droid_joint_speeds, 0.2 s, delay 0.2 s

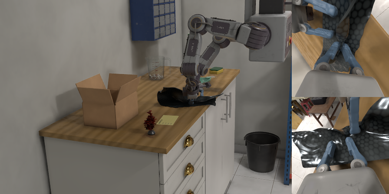R joints 79 0 33 60 -33 -44 85, 345 81 26, -39 80 -45, 90 44 0, 27. L joints 107 -4 -18 109 -54 14 -162, 363 138 23, 25 -55 -79, -33 72 -61, 4. Torso joints 587. Base. Camera -221 1909 592, 41 -87 -28, -91 -42 -5

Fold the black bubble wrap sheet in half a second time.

[0.01, 0.00, 0.00, 0.02, 0.00, 0.02, 0.00, 0.62, 0.00, 0.00, 0.00, 0.02, 0.00, 0.00, -0.01, 0.64, -0.001, 0.000, 0.000, 0.00]
